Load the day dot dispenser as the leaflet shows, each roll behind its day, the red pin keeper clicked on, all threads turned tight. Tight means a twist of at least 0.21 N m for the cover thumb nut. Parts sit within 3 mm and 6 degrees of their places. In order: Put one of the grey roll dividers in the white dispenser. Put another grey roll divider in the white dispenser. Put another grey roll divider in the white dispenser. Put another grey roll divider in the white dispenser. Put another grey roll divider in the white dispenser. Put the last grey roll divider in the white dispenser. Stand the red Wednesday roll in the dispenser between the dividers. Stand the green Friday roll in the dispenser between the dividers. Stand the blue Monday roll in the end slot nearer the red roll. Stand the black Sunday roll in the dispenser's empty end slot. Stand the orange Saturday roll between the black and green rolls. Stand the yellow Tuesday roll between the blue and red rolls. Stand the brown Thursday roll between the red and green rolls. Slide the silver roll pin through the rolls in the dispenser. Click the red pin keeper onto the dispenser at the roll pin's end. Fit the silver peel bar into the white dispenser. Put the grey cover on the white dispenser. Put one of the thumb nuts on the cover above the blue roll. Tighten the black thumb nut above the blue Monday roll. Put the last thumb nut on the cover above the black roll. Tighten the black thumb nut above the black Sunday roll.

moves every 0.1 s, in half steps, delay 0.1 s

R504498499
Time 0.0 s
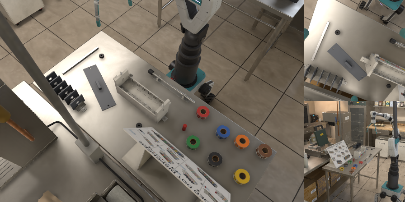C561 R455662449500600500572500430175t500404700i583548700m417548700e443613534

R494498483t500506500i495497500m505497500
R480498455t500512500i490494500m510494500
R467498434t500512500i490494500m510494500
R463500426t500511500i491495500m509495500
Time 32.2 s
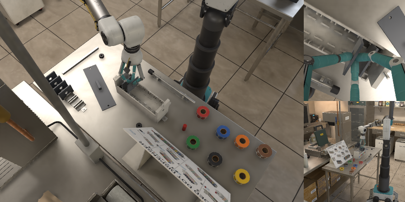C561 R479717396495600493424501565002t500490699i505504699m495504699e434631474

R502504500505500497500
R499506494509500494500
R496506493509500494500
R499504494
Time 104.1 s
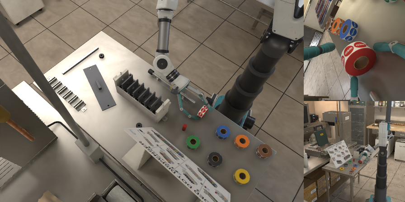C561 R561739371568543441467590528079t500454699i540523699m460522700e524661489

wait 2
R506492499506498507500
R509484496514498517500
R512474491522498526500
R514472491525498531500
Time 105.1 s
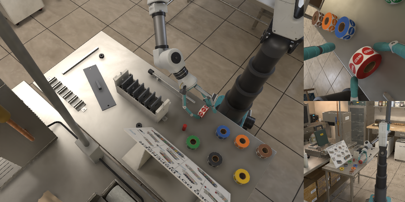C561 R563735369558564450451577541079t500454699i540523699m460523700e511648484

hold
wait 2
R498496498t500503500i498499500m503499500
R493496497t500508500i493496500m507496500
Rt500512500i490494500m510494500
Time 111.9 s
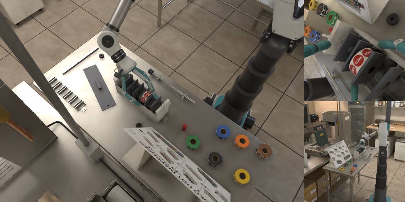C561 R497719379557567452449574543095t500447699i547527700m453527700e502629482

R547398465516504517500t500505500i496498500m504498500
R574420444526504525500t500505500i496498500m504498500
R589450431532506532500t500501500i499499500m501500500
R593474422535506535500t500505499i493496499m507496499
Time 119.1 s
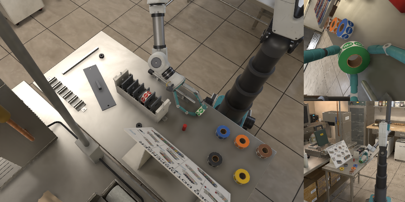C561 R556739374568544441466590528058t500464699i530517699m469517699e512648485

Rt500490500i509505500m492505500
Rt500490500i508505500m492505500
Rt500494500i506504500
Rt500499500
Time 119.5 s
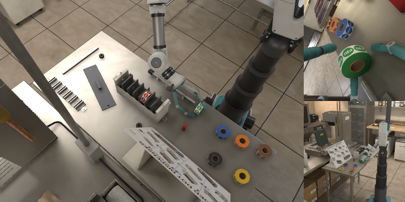C561 R556739374568544441466590528077t500454699i538522699m461522699e512648484

hold
hold
R505490497508500506500
R511480493517500519500
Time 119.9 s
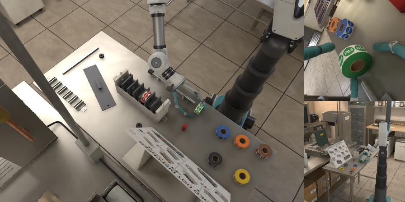C561 R556739374567545442466589529079t500454699i539523699m460523699e511647484

R514472489523500528500
R516470490523500530500
R510476492517500523500
R505486497
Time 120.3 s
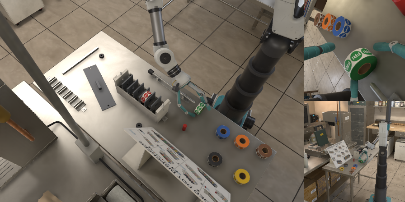C561 R558736372559562448452578540079t500454699i539523699m460523699e504637481

hold
hold
hold
hold
hold
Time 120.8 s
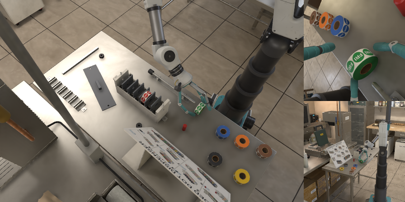C561 R558735372558564450451577541079t500454699i539523699m460523699e503636480

hold
R503498497
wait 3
R507496503t500504500i497498500m503498500
R510496506500502500500t500509500i492495500m508495500
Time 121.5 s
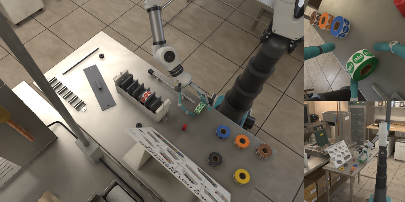C561 R558735372558564450451577541079t500454699i539523699m460523699e503636480

R508496506t500512500i490494500m510494500
Rt500504500i495497500m505497500
Rt500505499i490495498m510495498
Rt500507498i486493497m514493497
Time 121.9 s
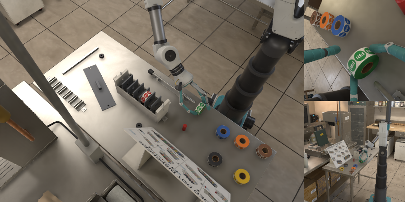C561 R558735373558564449452577542062t500464699i533518700m466518700e503636480

hold
Rt500504499
hold
hold
R504466499
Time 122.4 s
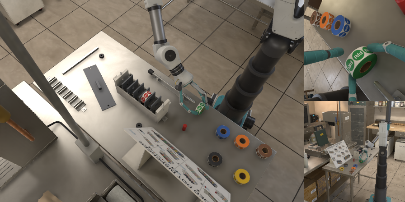C561 R558735373558564449452577542054t500472697i532514699m467514699e503636480

R502434502m513497498
R490396502500500502500
R473382508
R440388514i488498498m512498498
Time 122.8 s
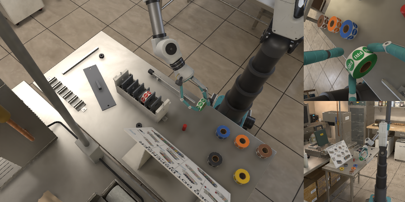C561 R556721374557565449451576542054t500472697i533514699m467514699e500623482

R410412520t500499501
R385442526
R369466528t500499500
R361480529t500496502i496503501m504503501
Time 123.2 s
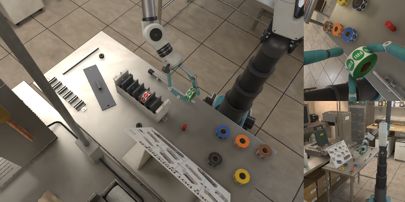C561 R538709378557565450451576542055t500471698i533514699m467514699e498603483

R360486532i495503501m505503501
R362486533t500497501i494503500m506503500
R362488533i493501499m507500499
R361486531i492500499m508499499
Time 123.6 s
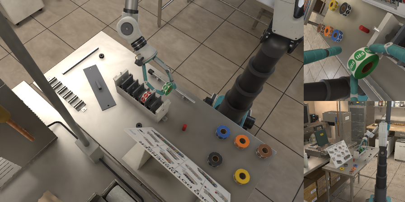C561 R512707384557564449451577542061t500467699i533519700m467519700e498600484

R363488531500498500500i492499499m509498499
R376488530i491498498m510498498
R396492528i490497498m511497498
R429502520i489497498m511497498
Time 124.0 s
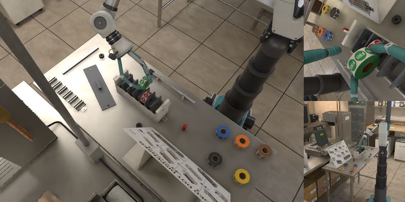C561 R490705390558564449451577541060t500466699i533519700m467518700e498607483

R461510511m512497498
R487512505i488497498m513497498
Ri487496498
Ri486496497m514496498
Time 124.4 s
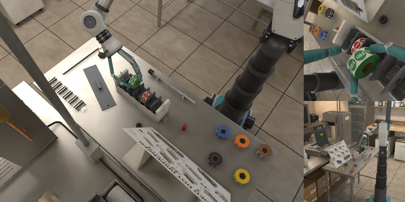C561 R484707391558564450451577541060t500466699i533518700m468518700e498613482

Ri485496497
Rm515496497
Ri484497497m516496497
Rm517496497
R502496502i483497497
R503494503i482496497m518496497
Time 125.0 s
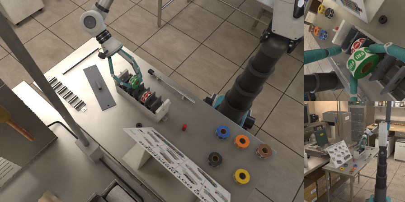C561 R484707391558564450451577541059t500466699i533517700m467517700e498613482

Rm519496496
Ri481496496
Ri480496496m520496496
Rm521496496
Ri479496496
R504498499500500502500i478496496m522496496
R505498497503500503500
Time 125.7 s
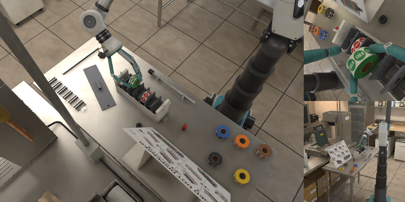C561 R484707392558564450451577541058t500466699i532517700m468517700e498612482

R505502495i477496495m523496495
R503510497503498503500i476496495m524496495
R504522499
R502534502i475496495m525495495
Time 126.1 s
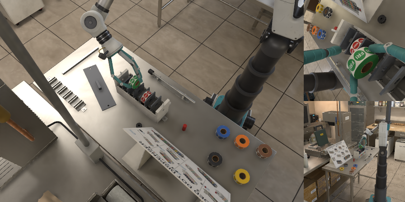C561 R484709391557566451449575542058t500466699i532517700m468517700e498614482

R504546501
R504554501i474496495m526495494
R504556501i473496494m527495494
R504548501i473495494
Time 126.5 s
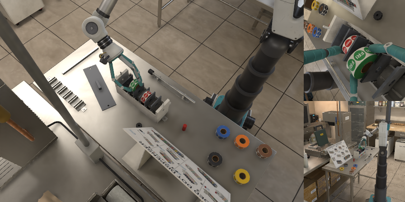C561 R484717391557566451449575542058t500466699i532517700m468517700e499623480

R504534501i472495494m528495494
R504518501i471495494
Rm529495493
Ri470495494
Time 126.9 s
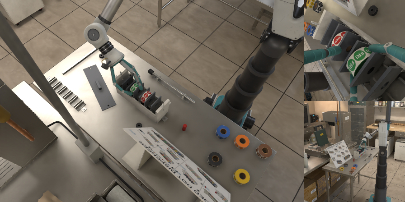C561 R484723391557566451449575542058t500466699i532517700m468517700e499627479

R502498502m530495493
Ri470496493m531495493
Rt500493500i475500494m525499494
R504496501t500488500i481504495m520503495
Rt500484500i488508496m513507496
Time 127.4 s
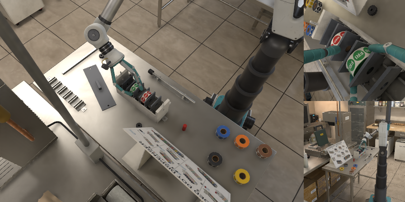C561 R484723391557566451449575542063t500460699i532517699m468518699e499627479

R506494499t500486500i493511498m508510497
Rt500491500i496510499m505509498
R504496501i498509499m502508499
R502494502i501507500m500507500
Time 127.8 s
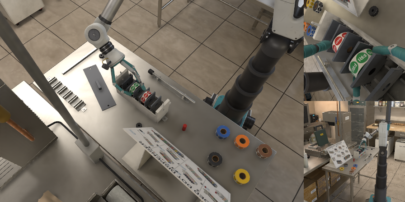C561 R485723390557566451449575542081t500446699i534527698m466527698e499626479

R504492501i503507500m498506500
Ri504506501m496506501
R504492501i505506501m495505501
Ri506505500m492501501
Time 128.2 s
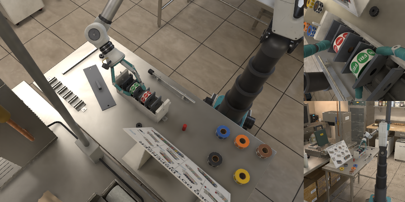C561 R485722390557566451449575542088t500445699i536532699m464532698e499626479

Ri507505500m490500501
R504496499i511500501m492503501
Ri510503501m494498501
Ri509501500m497496500
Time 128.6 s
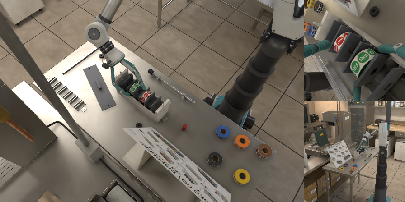C561 R485722390557566451449575542099t500445699i546533700m454533700e499625479

Ri503496500m498495500
Ri500494500m500497500
R504492501t500503500i499496500m502498500
R504464501t500505500i495495500m507496500
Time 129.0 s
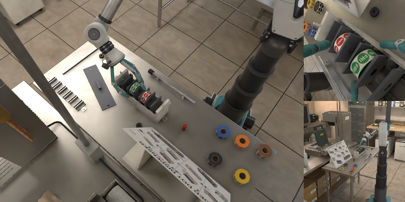C561 R485721390557566451449575542097t500446699i548529700m453528700e499625479

R508430500500502502500t500505500i491494500m504497500
R525394492505504505500t500505500i496497500m504497500
R551380482510504510500t500505500i496498500m504498500
R588396464520506516500i496498500m505497500e502364518
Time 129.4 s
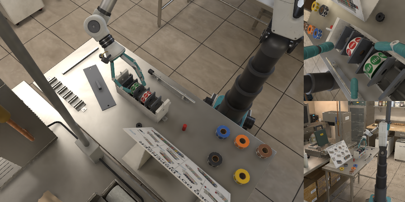C561 R488707389554569452448572545083t500453699i542524700m459524700e498608482

R620428450528510522500t500508499i489494499m511494499
R637460442530512526500t500502500i499499500m502499500
R639478442530512526500t500498500m497501500
R635490443530510524500
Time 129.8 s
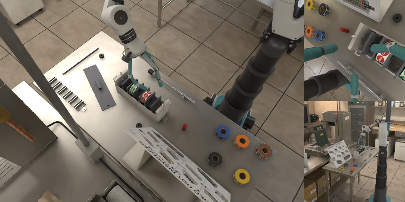C561 R509698380541584463442555560074t500457699i538522699m463521700e498594483

R627494447528512522500
R617498447528514524500e501708459
R616498443531516528500e506726408
R623496435531514530500e511710348
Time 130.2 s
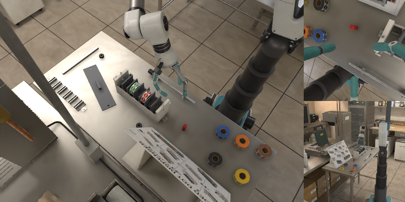C561 R529699372527593476440536572078t500455699i539522699m461522699e498625476

R632494429534514531500
R640494429534514531500e530630268
R649492432536514531500e537570246
R651494433536514531500e543512238
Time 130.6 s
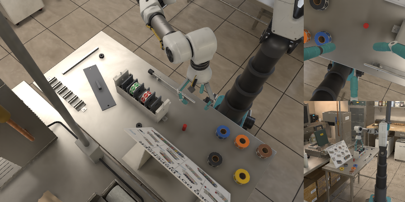C561 R552699360509599494443510582078t500454699i539522700m461522699e502652436

R649506434536512531500e555472246
R640524438534512531500e571452269
R616558449528510524500e571452322
R586592464520508518500e559460378
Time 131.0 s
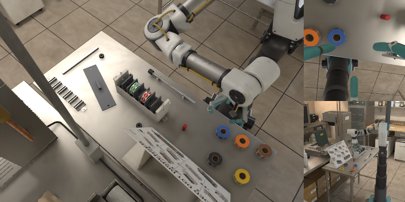C561 R575703349492598515450483585078t500454699i539522700m461522699e513646393

R549618481510506510500e534472435
R521628493e519496475
R504616501e511520504
R501594504
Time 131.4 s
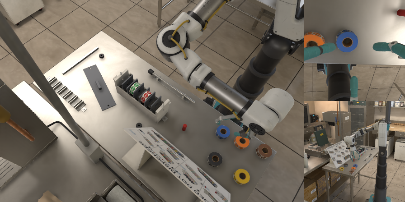C561 R580724347487597521453475585078t500455699i539522700m461522699e519644385

R502558502
hold
hold
R504498501500500500500
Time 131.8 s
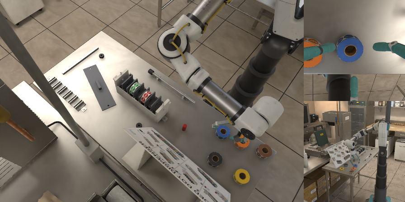C561 R580732347488597520453476585078t500455699i539522700m461522699e520647386

hold
R502500502
R502518500
R502538500500498502500
R502552500
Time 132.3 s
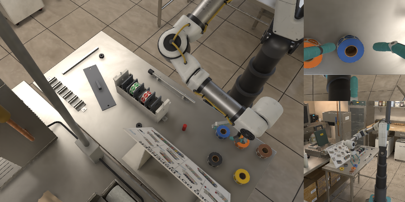C561 R580735347488597521453476585078t500455699i539522700m461522699e521649386

R504552499
R502538502500500500500
hold
hold
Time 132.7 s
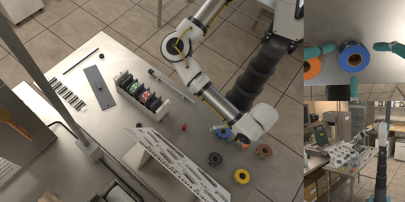C561 R580742347488597521452476584077t500455699i539522700m461522699e522651386

hold
Rt500505501i496498500m505498500
Rt500510501i491495500m509495500
Rt500512500i490494500m511494500
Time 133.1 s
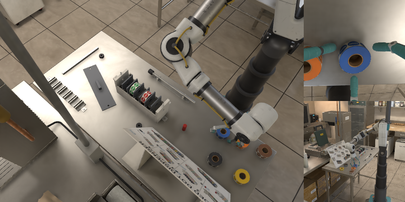C561 R580742347488597521452476585068t500460700i535520700m465520699e522652386

R500500502t500505500i495497500m504498500
Rt500505499i494497499m506497499
Rt500509498i489494497m511494497
Rt500512497i485492496m515491496
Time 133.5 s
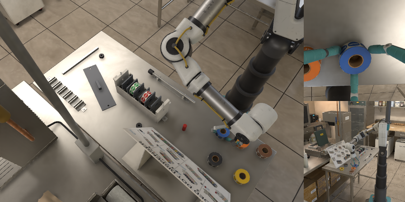C561 R580742347488597521452476584055t500467699i530517699m471517699e522652386

Rm514492497
Rt500510498
Ri487491497
hold
hold
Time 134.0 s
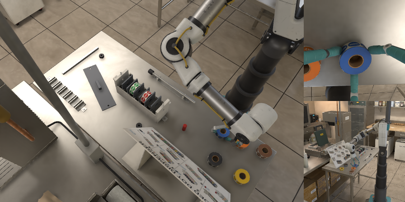C561 R580742347488597521452476584054t500468699i529517699m471517699e522652386

R502484502495498495500
R501472504487496489500
R495472507470492476500
R493482514454488461500
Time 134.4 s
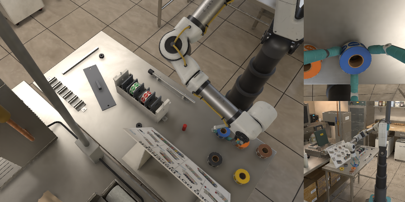C561 R580740346491598516450482585054t500468699i530517699m471517699e517650391

R489490517441484450500
R488494519436480443500
R489496517431480440500
R491498516431480442500i486493497
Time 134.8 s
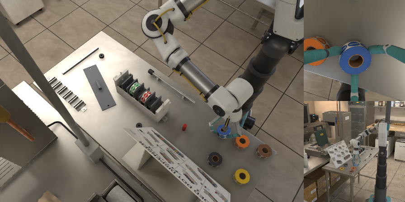C561 R580738347520596483443526578054t500468699i530517699m471517699e501648423

R492496512442484454500
R493498506455490465500e482474594
R496498501467492473500
R496502501472494476500
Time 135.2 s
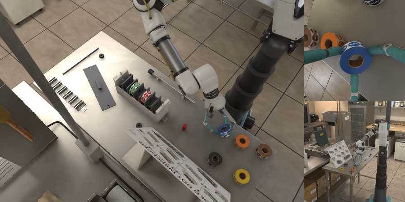C561 R581737347547577457448563558054t500468699i529517699m471517699e498644443

R496502501472494476500e525540585
R497504503470494476500
R497504505468494476500
R497504505468494475500e564576592
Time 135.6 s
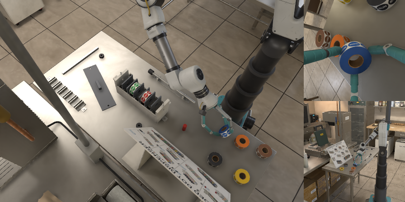C561 R580736347559562449456578544054t500468699i529517699m471517699e503652457

R497508503470494478500
R500516500478496483500
R502518500486498491500
R504512501493500495500
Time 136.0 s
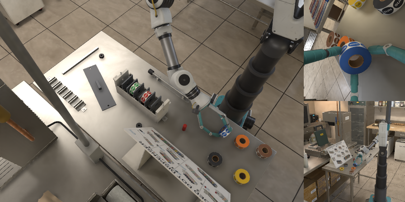C561 R580738347568546443465589530054t500468699i529517699m471517699e512662465

hold
hold
hold
Rt500508499i489493498m511495498
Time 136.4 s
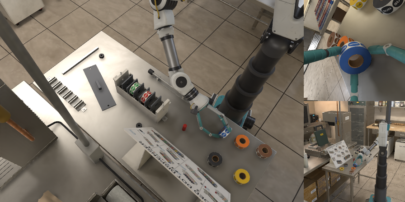C561 R580739347568544441466590528054t500467699i529517699m471516699e514663466

Rt500503499i496498499m504498499
Rt500500499i500501500m499500500
Rt500499500i501501500m499501500
Rt500499500i501501500m499501500
Rt500498500i502501500m498501500
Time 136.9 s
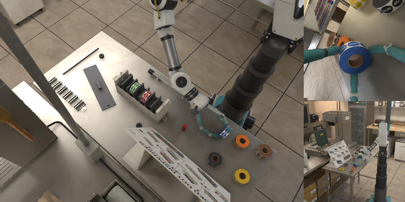C561 R580739347568544441466590528058t500465699i531518699m470517699e514663466

Rt500495500i504503500m495503500
R502498500t500490500i508505500m491505500
hold
Rt500495500
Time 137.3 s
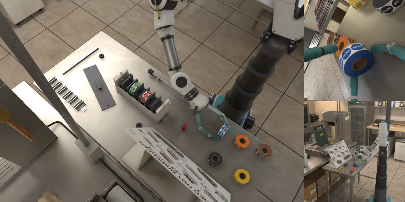C561 R580739347568544442466590528075t500456699i538522699m462522699e514663466

Rt500499501
Rt500499501
Rm500501500
hold
R504496499500500502500
R509488496508500510500
R515478493517500521500
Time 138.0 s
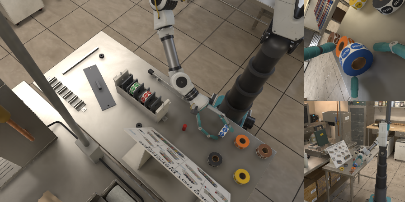C561 R580739347567546442465589530079t500454700i539523699m461523699e513663465

R516470490523500528500
R514470491525500529500e431414413
R507480494517500521500e454436434
Re478466468
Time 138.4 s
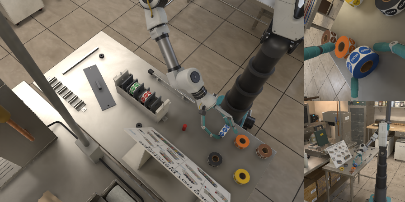C561 R582735345559563449452578540079t500454700i539523699m461523699e501649452

hold
R504496501
hold
Rt500502500i498499501m502499501
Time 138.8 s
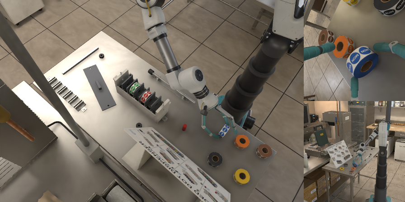C561 R582735346558564450451577541079t500454700i539523699m461523699e500648450

R505496497500498502500t500508500i494496501m506496501
R507494496t500512500i490494500m510494500
Rt500504499i495497499m505497499
R508496498500498500500t500506499i490494498m510494498
